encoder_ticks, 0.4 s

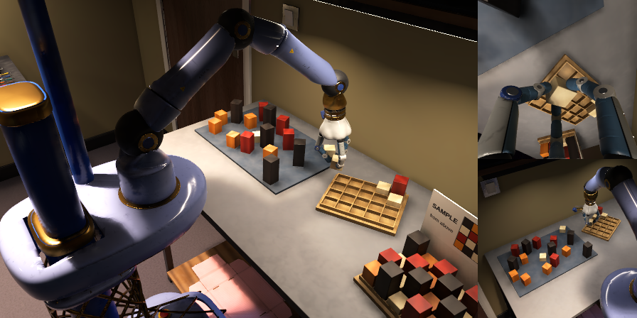R joints 3 48 -18 83 12 46 35, 603 -159 102, 6 -11 -99, 55 -83 12, 33, tips 0 -19 144, 23 11 146, -25 12 146. Torso joints 567. Base. Camera -239 -808 817, 49 67 -57, 80 -60 -2
2078,2598,1844,2987,2179,2571,2444,33,0,-19,144,23,11,146,-25,12,146,567,0,0,2048

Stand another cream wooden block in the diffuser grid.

2161,2626,1829,2999,2206,2535,2440,18,0,-20,144,6,11,140,-9,10,140,567,0,0,2048
